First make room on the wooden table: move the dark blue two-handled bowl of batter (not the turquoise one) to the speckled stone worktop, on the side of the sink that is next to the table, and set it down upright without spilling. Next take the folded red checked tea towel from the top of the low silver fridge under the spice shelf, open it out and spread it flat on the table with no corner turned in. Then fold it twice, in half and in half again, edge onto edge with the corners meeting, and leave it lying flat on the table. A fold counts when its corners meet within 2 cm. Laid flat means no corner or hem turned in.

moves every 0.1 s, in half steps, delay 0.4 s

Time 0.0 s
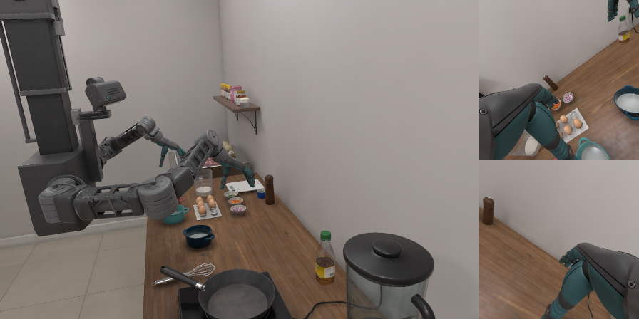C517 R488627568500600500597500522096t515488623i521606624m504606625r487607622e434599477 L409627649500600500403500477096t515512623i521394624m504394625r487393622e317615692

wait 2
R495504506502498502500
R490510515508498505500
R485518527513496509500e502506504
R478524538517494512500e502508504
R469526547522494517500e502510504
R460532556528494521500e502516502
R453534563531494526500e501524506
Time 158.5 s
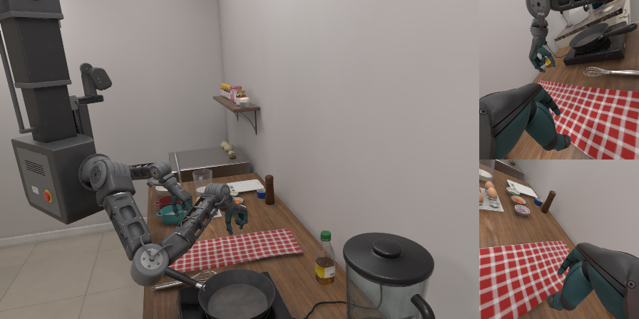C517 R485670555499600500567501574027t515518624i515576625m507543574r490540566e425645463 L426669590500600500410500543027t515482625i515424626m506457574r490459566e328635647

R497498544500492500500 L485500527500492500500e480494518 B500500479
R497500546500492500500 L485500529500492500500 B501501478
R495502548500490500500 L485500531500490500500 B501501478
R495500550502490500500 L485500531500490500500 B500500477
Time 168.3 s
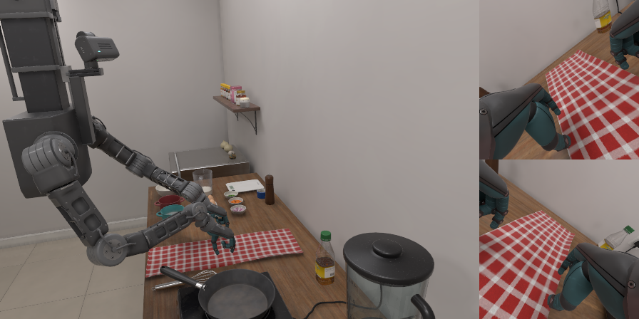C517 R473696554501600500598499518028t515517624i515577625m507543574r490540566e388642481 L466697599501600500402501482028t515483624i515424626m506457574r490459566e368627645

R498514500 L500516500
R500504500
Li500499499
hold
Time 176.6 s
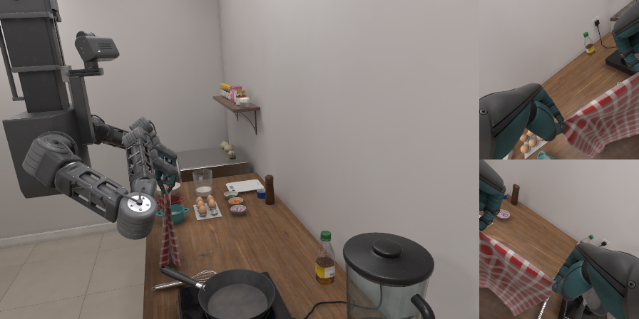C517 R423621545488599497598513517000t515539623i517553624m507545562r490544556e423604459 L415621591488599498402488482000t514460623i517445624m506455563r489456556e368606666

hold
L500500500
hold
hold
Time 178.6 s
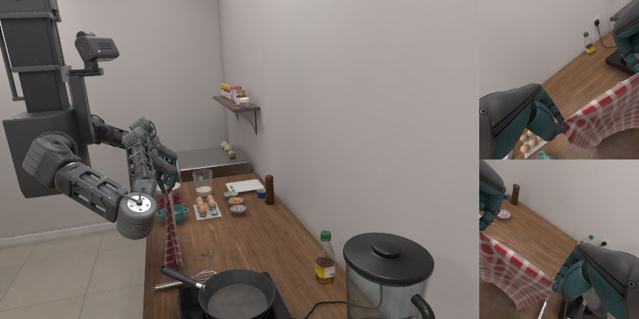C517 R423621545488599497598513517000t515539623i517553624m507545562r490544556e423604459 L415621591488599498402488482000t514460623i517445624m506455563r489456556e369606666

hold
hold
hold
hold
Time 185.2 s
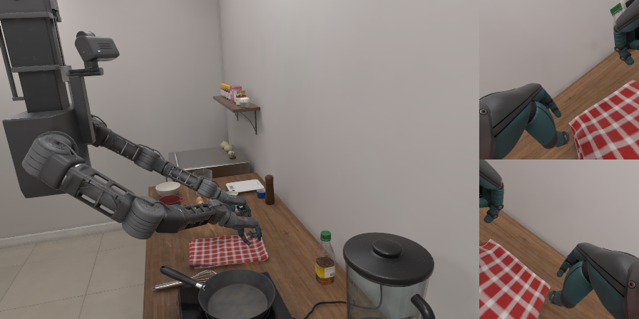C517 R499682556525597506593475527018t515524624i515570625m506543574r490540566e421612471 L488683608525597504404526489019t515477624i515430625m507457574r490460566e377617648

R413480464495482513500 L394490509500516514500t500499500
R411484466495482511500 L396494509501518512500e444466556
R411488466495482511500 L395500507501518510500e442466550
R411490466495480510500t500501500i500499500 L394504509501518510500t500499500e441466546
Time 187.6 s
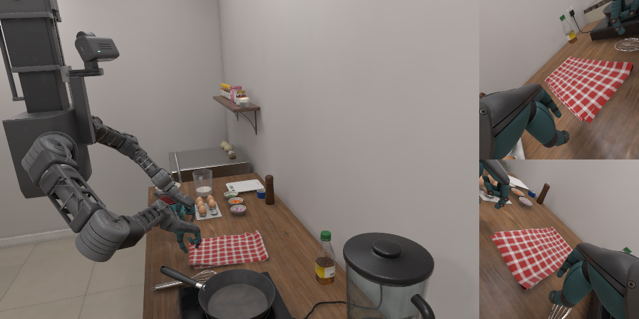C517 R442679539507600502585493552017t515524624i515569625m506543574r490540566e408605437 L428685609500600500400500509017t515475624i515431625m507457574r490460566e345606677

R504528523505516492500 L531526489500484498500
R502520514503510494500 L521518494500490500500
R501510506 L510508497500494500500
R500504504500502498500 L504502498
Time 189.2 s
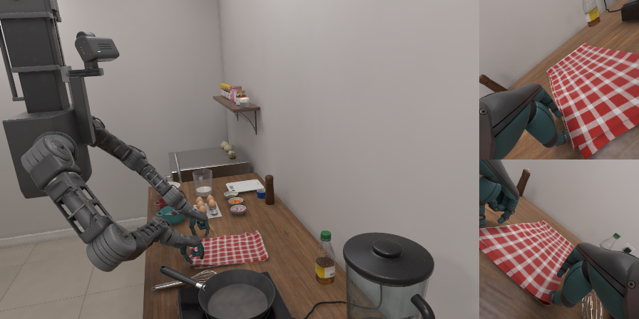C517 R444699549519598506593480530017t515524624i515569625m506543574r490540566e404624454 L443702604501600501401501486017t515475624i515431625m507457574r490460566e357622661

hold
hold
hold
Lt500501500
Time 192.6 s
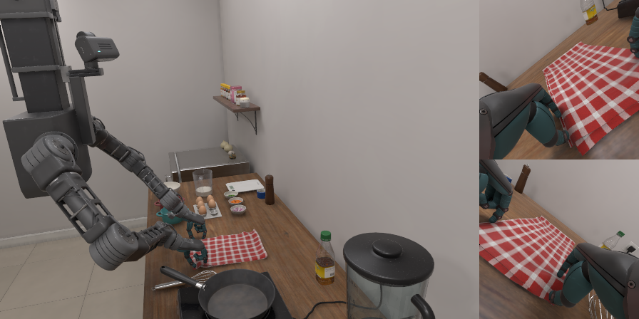C517 R447703550519598506593480530017t515524624i515569625m506543574r490540566e405625456 L439705603502600501401502486017t515475625i515430625m507457574r490460566e354623660

L494478495500486498500t500499499
R502502498 L491492493500480500500
Rt500500501 L489498493500476500500
L491498493500476500500t500499500
L489500493500476500500
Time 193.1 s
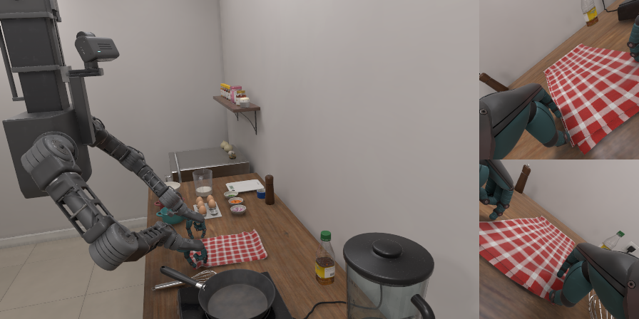C517 R447703550519598506593480530016t515525624i515569625m506543574r490540566e405625456 L438701603501600501401501483019t515478625i515430625m507457574r490460566e354623661

L489502493500476500500
L489500493502476500500e504514480
L489500493502476500500e504512480
Rt499499499 L491500493500476498500e502514480
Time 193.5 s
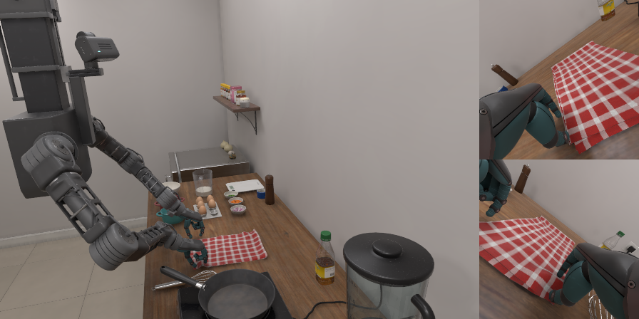C517 R447703550519598506593480530016t515525625i515569625m506543574r490540566e405624456 L436700601501600501406501467018t515476624i515430625m507457574r490460566e353626658

L491500493500478500500
Rt499499499 L492500495500484500500
L494500497500490500500
hold
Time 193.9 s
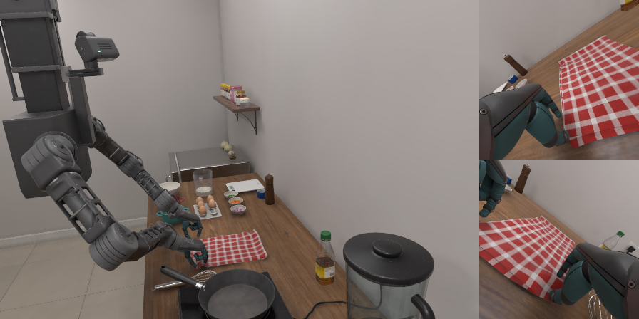C517 R447702550519598506593480530016t515525625i515569625m506543574r490540566e405624456 L434700600501600501413502451017t515476624i515430625m507457574r490460566e353629654

Rt499499500
hold
Rt500498501
L500504500
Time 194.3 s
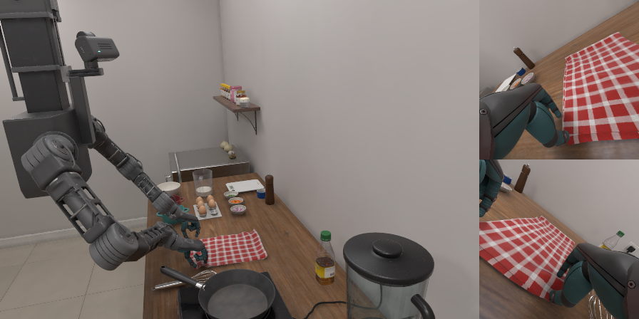C517 R447703550519598506593480530017t515525624i515569625m506543574r490540566e405624456 L432700599502600501418502443017t515476624i515430625m507457574r490460566e353631652

L500514500
L498520500
L496520500
L498514500
L498508500
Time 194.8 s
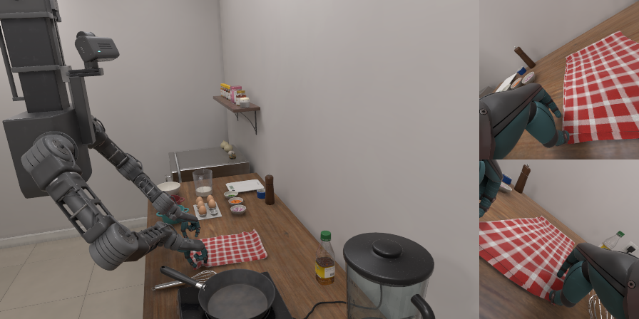C517 R447703550519598506593480530017t515525624i515569625m506543574r490540566e405624456 L432702599502600501418502443017t515476624i515430625m507457574r490460566e353631651

hold
hold
hold
hold
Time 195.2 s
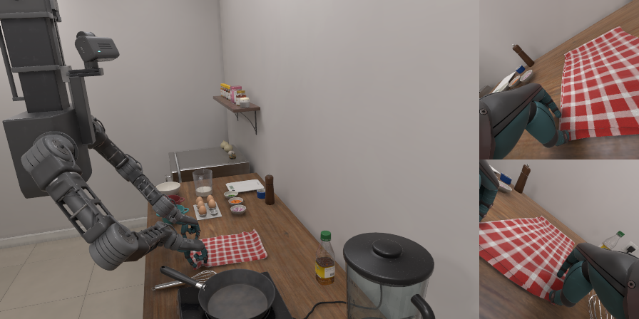C517 R447703550519598506593480530017t515525624i515569625m506543574r490540566e405624456 L432705599502600501418502443017t515475624i515430625m507457574r490460566e353632651

L500502500
L500504500t499501500
Rt499498500
hold
Rt500498500
Lt500495499i500504499
Lt502485496i502514496m500500498r500500497
Lt502476493i503523493m500500497
Lt502478493i503521493m500500497r500500497
Lt501489497i501510497m500500497r500500497
L500502500t500497500i500503500m500500497r500500497
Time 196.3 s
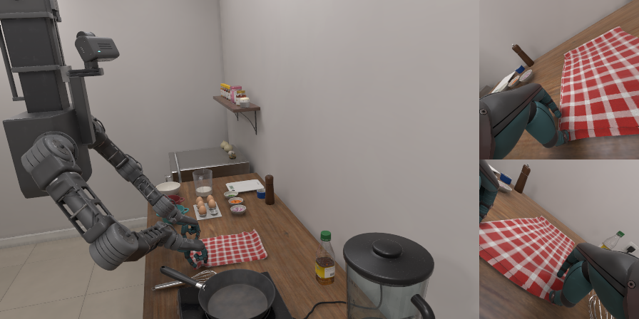C517 R447703550519598506593480530017t515524624i515569625m506543574r490540566e405624456 L432705599502600501418502443016t515475624i515431625m507457574r490460566e352632651

L500504500t500500501i500500501m500500497r500500497
Lt500502501i500499501m500500497r500499497
Lt500502501i500498501m500500497
Lt499503502i499497502r500499498
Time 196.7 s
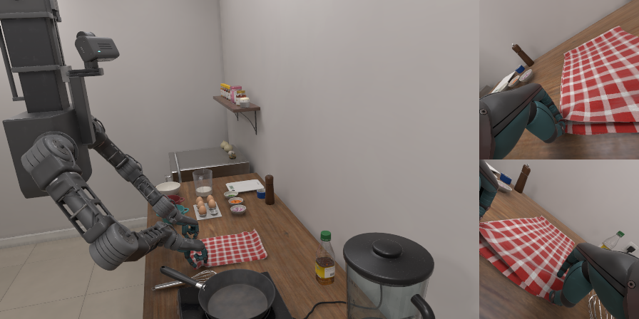C517 R447703550519598506593480530017t515524624i515569625m506543574r490540566e405624456 L432705599502600501418502443000t516459621i517446622m507457570r490460562e352632650

Lt499504502r500499500
Lt500507502i499495501m500500502r500501503
R498502500 Lt500511502i499492501m499500507r500502506
L496504500t500512502i499492501r500502507
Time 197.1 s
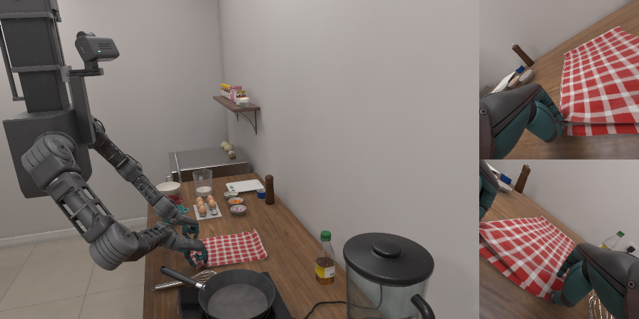C517 R447703550519598506593480530017t515524624i515569625m506543574r490540566e405624456 L432705599502600501418502443000t516460622i516444624m507456566r490458558e353632650

Lt499512502m500500505r500500505
Rt499498501 Lt499511502
L496504500t500510502m500500502
Lt500510502
Rt500498501 Lt500507501i500501500
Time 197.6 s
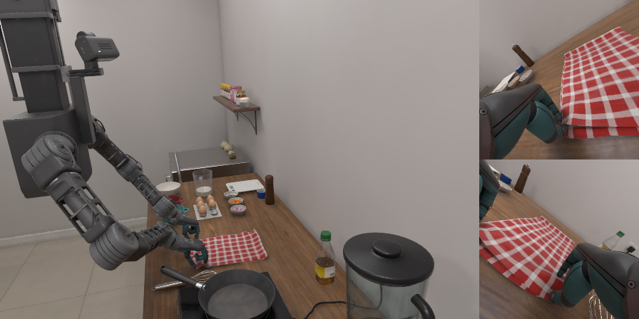C517 R447703550519598506593480530017t515524624i515569625m506543574r490540566e405624456 L433705599502600501418502443005t515466623i515436625m506457572r490461565e353632650

L494504497
hold
Lt500502501i500502500
Rt500497500 Lt501494499i501506498m500500499r500500499
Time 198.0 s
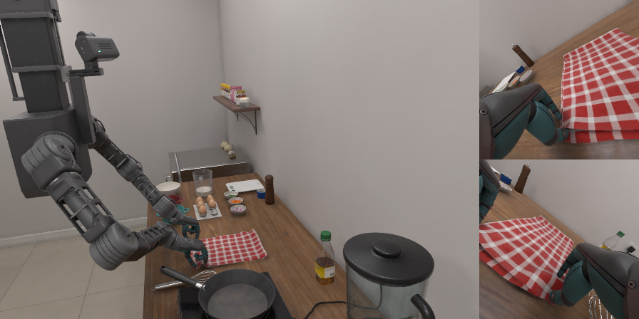C517 R447703550519598506593480530017t515524625i515569625m506543574r490540566e405624456 L433705599502600501418502443011t515472624i515435625m506457574r490460566e353632650

Lt501488497i502511497m500500497r500500497
Lt501488497i501510497
Rt500497500 Lt500493498i500505499m500500497r500500497
Lt500499500i499500500m500500497r500500497
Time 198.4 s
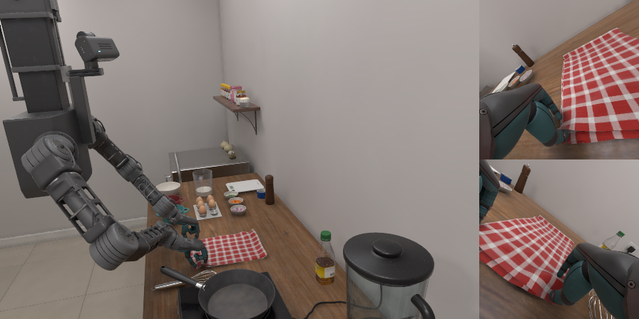C517 R447702550519598506593480530017t515525625i515569625m506543574r490540566e405624456 L432705599502600501418502443010t515472624i516438625m506457574r490460566e353632650

L500500500t499502501i499497501m500500497
Lt499503501i499496501m500500497r500500497
Lr500499498
Lt500503501i500497501r500499500
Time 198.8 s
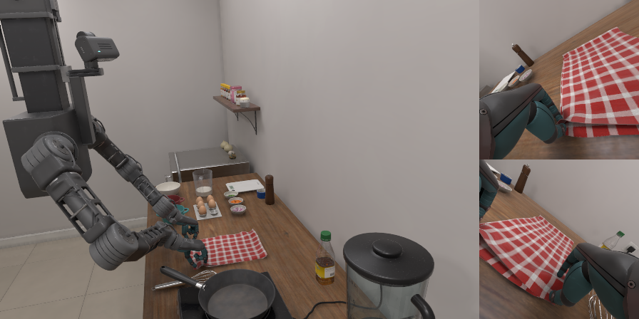C517 R447703550519598506593480530017t515524625i515569625m506543574r490540566e405624456 L432705599502600501418502443000t516462622i517446623m506457570r490460562e352632650

Rt500498500 Lt500503501i500498501m500500501
Rt501498500 L498498500t500504501i500497501m500500502r500500503
L498496500t500505501i499496501m500499503r500501504
L498494500i499496501m500499504r500501505
L498494500t500508501i499492501m500500502
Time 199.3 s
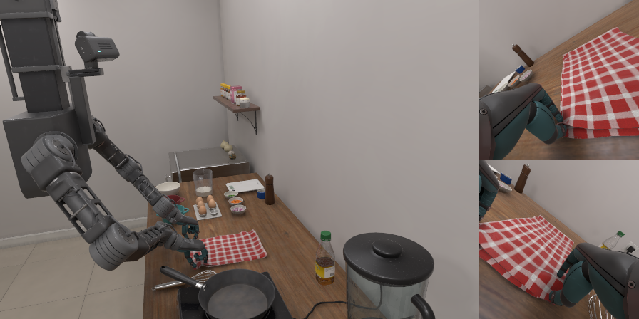C517 R447703550519598506593480530017t515524624i515569625m506543574r490540566e405624456 L432705599502600501418502443001t515465623i516442624m506456568r490459560e352632650

Li499493500m500500502
Lm500500502
hold
Lt500501500i500499500
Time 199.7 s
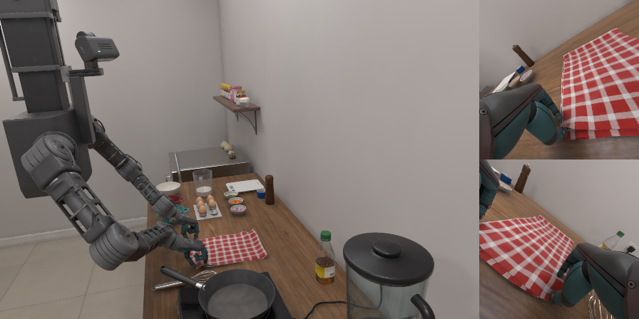C517 R447703550519598506593480530017t515524624i515569625m506543574r490540566e405624456 L432704599502600501418502443010t515470624i515436626m507456572r490460565e352632651

Lm500501501
Rt500498500 L500498500
L500486500
L500472502
L500472504500508500500
L499480506500516500500
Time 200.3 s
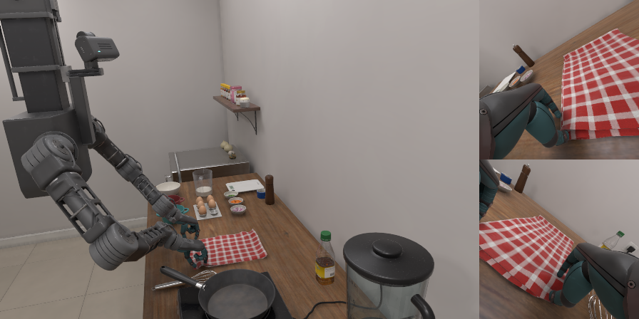C517 R447703550519598506593480530017t515524624i515569625m506543574r490540566e405624456 L432704599502600501418502443017t515475624i515431625m507456574r490460566e352632651

Rt500498501 L499488508500520500500
L501492508500522500500
L501494508500522500500
L499494508500522500500
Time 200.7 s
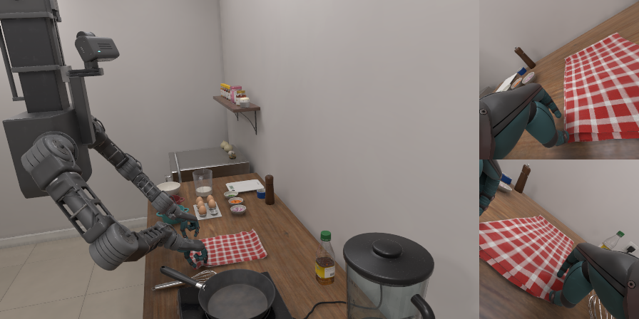C517 R447703550519598506593480530017t515524624i515569625m506543574r490540566e405624456 L432699599502600501417502444017t515475624i515431625m507457575r490460566e352631653

L497494508500522500500
L499494508500522500500
L499496506500518500500
L500496504500512500500e502484516
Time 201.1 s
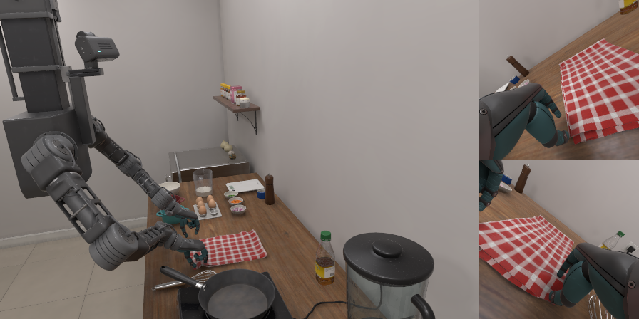C517 R447703550519598506593480530017t515524624i515569625m506543574r490540566e405624456 L432697601502600501409502459017t515475624i515431625m507457575r490460566e350626659

hold
L500498502500502500500
hold
hold
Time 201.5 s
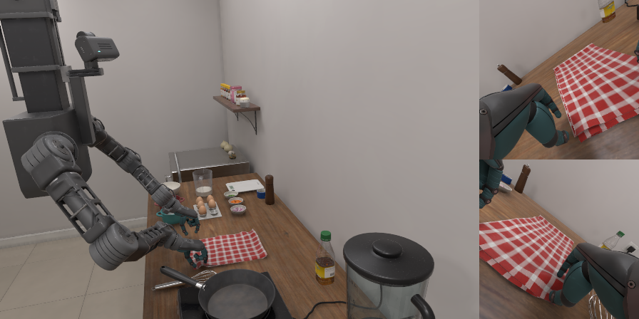C517 R447703550519598506593480530017t515524624i515569625m506543574r490540566e405624456 L432696602502600501404502472017t515475624i515431625m507457575r490460566e350623663

R500486500
R500470498
R500456496500496500500t501500500
R501452492498492502500t500501500
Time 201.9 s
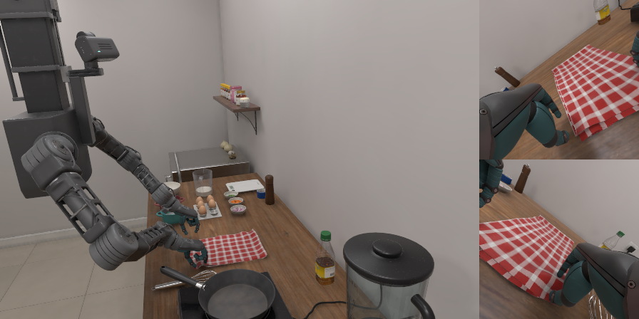C517 R447703550519598506593480530017t515524625i515569625m506543574r490540566e405624456 L432696603502600501404502474017t515475624i515431625m507457575r490460566e350623663

R500456482497484506500t500502500
R497466474495476510500e515452457
R498474466495470511500e515444453
R498474466493470513500
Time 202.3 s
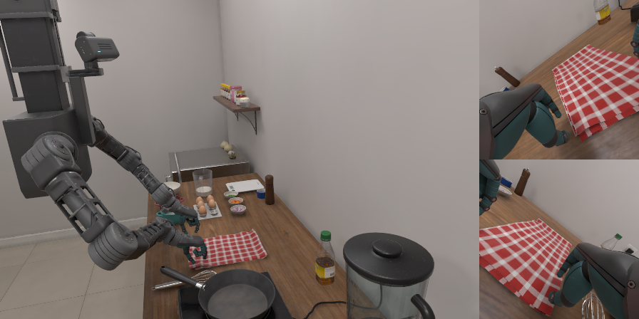C517 R447695549519598506593481532018t515523625i515569625m506543574r490540566e406621452 L432696603502600501404502474017t515475624i515431625m507457575r490460566e350623663

R496474465493470513500
R496472467495468511500
R497474470495472511500
R499476472495476510500
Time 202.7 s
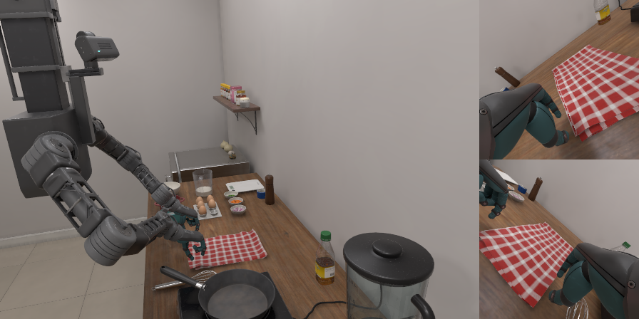C517 R446690544512599505587487548017t515524625i515569625m506543574r490540566e408614445 L432696603502600501404502474017t515475624i515431625m507457575r490460566e350622663

R498484480497482508500
R497490488499488506500
R498496496
R500498498
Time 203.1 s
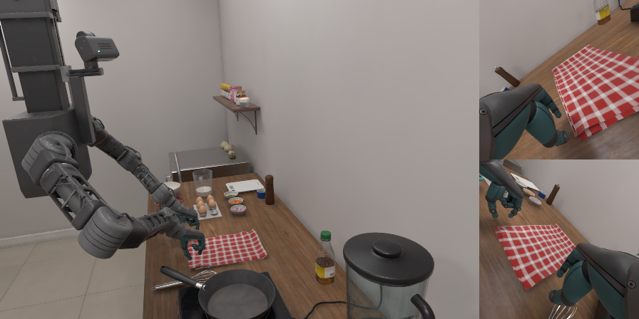C517 R445683536503600501575497567017t515524625i515569625m506543574r490540566e410601436 L432696603502600501404502474017t515475624i515431625m507457575r490460566e350622663

hold
hold
R515498506500502498500 L502498498500504500500
R533494514503506494500t499501500i500499500 L502492498500506500500
